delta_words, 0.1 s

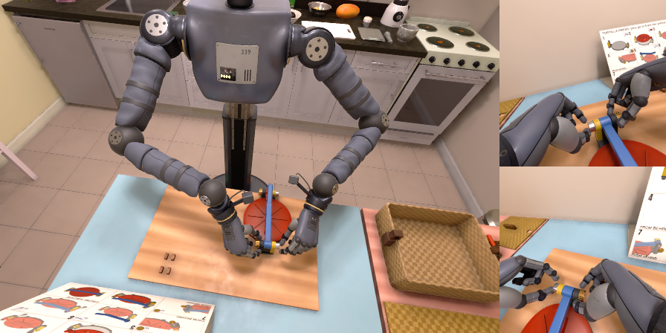R 63 697 273, 65 74 16, -6 26 -96, 13, tips 14 26 124, 15 66 125, 6 43 72, -10 40 63, -21 39 57. L 136 697 269, -51 84 -19, 5 25 97, 3, tips 15 -35 122, 16 -61 125, 6 -43 71, -10 -40 63, -22 -39 57. Camera 770, 4 77 63, 100 -5 0

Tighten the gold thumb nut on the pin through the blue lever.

R away 1 tipaway 0 close 13t502517495i503483495m500500499r500500500l500500500 L left 2 up 1 away 3 tipaway 0 close 3t502487496i502515494m500500499r500499499l501500498
